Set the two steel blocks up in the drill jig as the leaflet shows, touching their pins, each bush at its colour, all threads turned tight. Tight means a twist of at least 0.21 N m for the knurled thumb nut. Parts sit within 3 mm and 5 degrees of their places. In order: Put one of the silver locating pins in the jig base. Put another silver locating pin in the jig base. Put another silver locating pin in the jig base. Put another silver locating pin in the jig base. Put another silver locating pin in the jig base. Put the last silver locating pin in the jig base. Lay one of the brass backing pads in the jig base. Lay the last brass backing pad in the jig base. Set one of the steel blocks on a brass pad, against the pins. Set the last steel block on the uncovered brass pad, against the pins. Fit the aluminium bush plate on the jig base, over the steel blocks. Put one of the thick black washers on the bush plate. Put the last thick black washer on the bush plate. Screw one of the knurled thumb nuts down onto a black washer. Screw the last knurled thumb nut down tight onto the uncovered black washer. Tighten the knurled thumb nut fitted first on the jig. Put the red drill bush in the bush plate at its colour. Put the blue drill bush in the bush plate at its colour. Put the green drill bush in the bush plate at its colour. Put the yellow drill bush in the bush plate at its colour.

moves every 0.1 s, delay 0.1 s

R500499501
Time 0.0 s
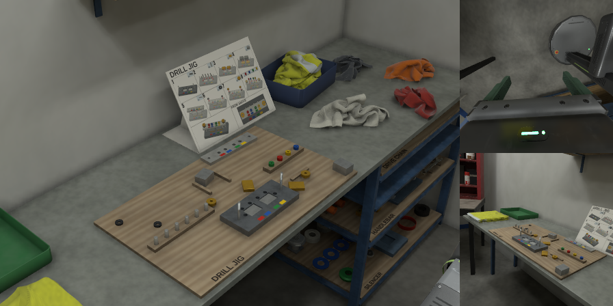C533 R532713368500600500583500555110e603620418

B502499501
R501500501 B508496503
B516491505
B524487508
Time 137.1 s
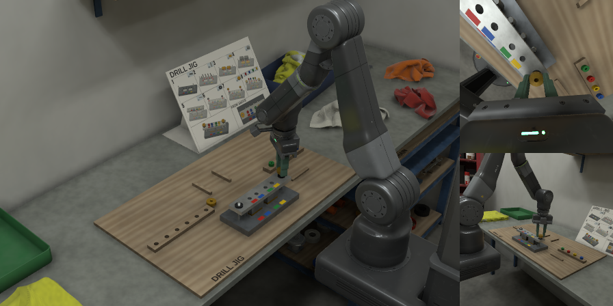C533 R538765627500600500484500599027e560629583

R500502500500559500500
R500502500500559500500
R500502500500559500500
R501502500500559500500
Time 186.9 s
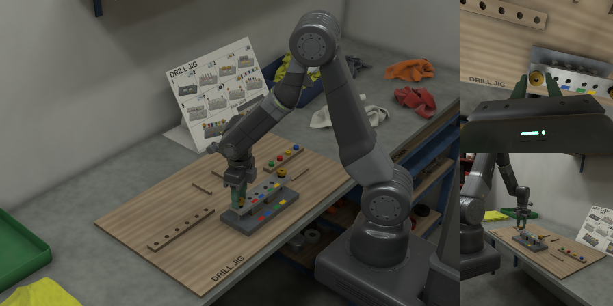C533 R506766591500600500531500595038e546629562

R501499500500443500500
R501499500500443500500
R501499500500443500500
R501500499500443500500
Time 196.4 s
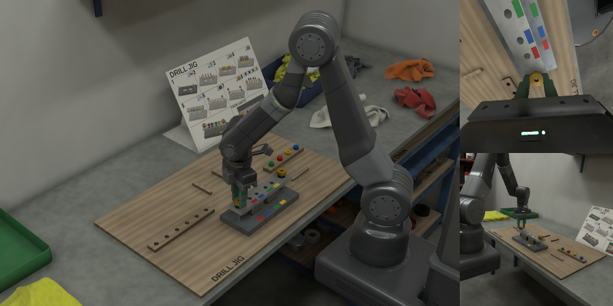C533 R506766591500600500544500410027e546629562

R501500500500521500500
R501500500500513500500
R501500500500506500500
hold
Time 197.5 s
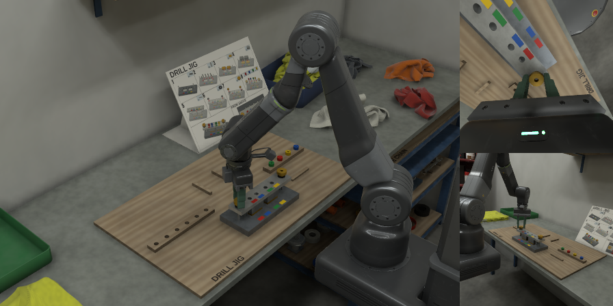C533 R506766591500600500526500403038e546630562

R501499500500493501500
R501499500500480500500
R501500500500468500500
R501500499500460500500
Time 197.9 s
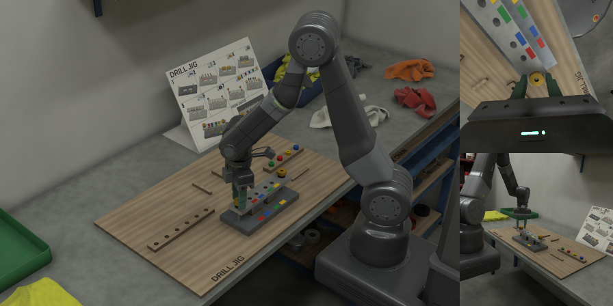C533 R506766591500600500539500408038e546629562

R501499500500461500500
R501499500500466500500
R501499500500475500462
R501500500500485500500
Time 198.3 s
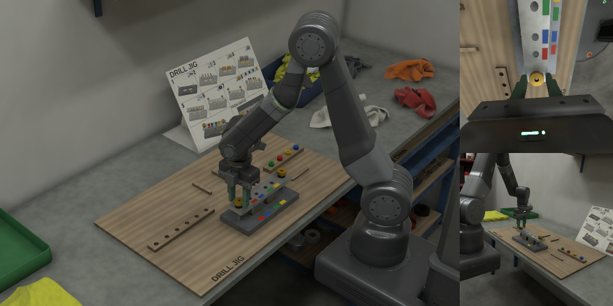C533 R506766591500600500582500443038e546629562

R501500500500493500500
hold
hold
hold
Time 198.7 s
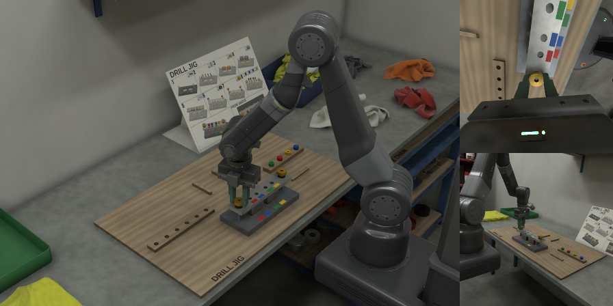C533 R506766591500600500590500456027e546630562

hold
hold
R501499500500509500500
R501499500500518500500
R501499500500524500500
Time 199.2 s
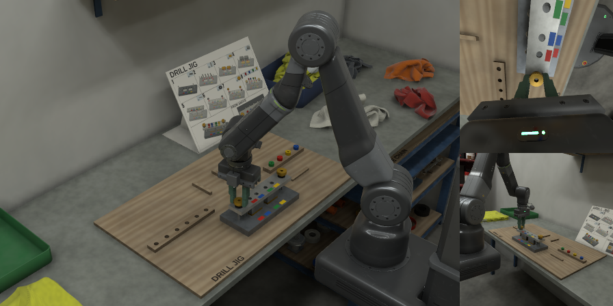C533 R506766591500600500586500449027e546630562

R501499500500528501500
R501499500500529501500
R501499500500528500500
R500499500500528500500
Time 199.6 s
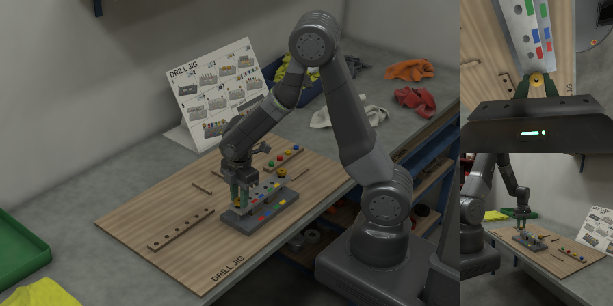C533 R506766591500600500560500420030e546629562

R500499499500528500500
R500499500500527500500
R501500500500526500500
R501500500500522500492
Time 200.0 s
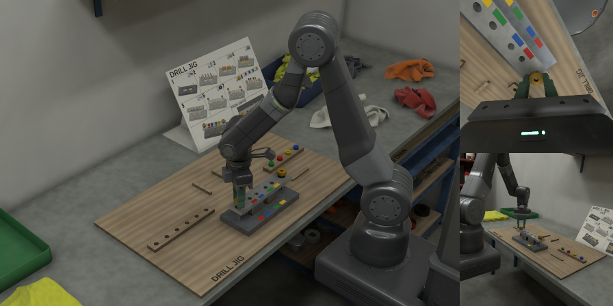C533 R505766591500600500518500402028e546630562

R502500500500518500500
R501500500500511500500
R501499500500505500500
hold
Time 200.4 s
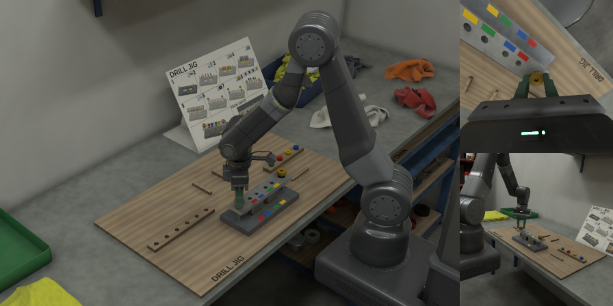C533 R506766591500600500502500400029e546630562

hold
hold
hold
R501499500500501500510
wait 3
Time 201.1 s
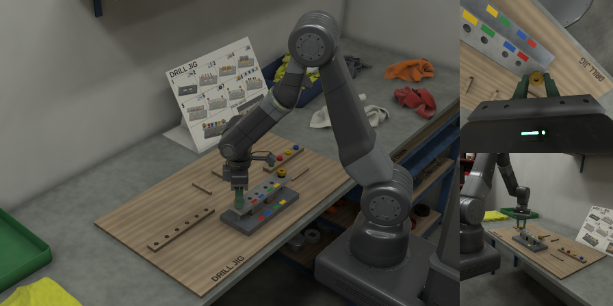C533 R506766591501600500501500400039e546629562

R501496500
R501490500
R503485501500498501500
R505485505500494501500
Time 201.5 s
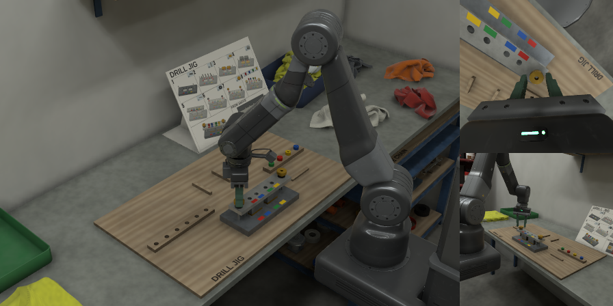C533 R506762591500600500502500400039e549628561

R508488508500488500500
R510491511500481500500
R512493512500473500500
R512494512500466500500
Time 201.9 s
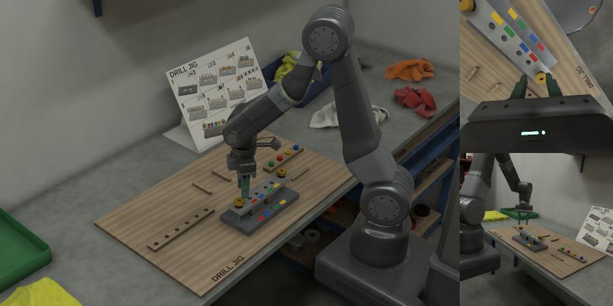C533 R509759595500600500524500403039e553626562

R512495513501461500500
R512497513501457500500
R512498513500455500500
R512498512500455500500
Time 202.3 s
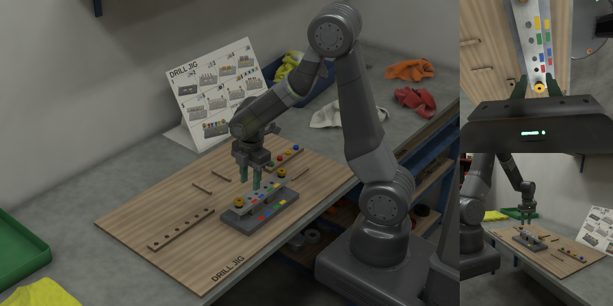C533 R514757600500600500576500435039e557625564

R512497512500455500500
R512498513500455499500
R512498513500455499500
R512499513500455500500
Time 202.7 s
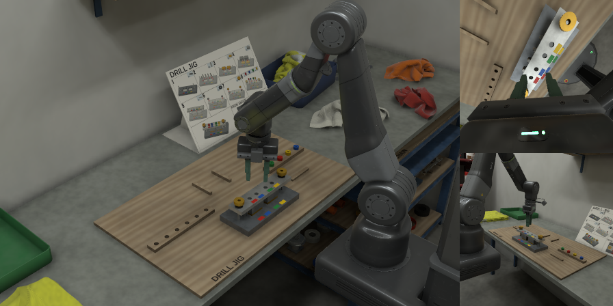C533 R519756606500600500600500497039e559624566

R513499513500456500500
R513499513501456500500
R512499513501455500500
R512499512500455500500
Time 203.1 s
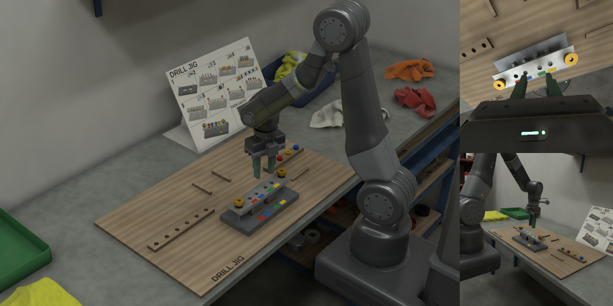C533 R525756613500600500574500567039e562624569

R512499512500455500500
R512500513500455500500
R512500513500455500500
R512501513500455500500
